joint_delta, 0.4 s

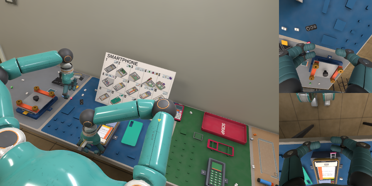R joints 129 29 -88 117 97 -74 24, 314 65 22, 0 0 -100, 0 100 0, 23, tips 0 -21 130, 12 19 130, -12 20 130. L joints 115 81 -79 92 104 -93 52, 537 323 109, -4 1 -100, -96 -27 4, 47, tips 0 33 130, 12 -32 131, -12 -32 131. Torso joints 379. Base. Camera -161 -262 881, 73 20 -65, 34 -94 9

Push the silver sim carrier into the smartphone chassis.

R496503499487500498483499t500500500i500499500m500500500 L500500500500500500500501t500500500i500500501m500500500 B500500500
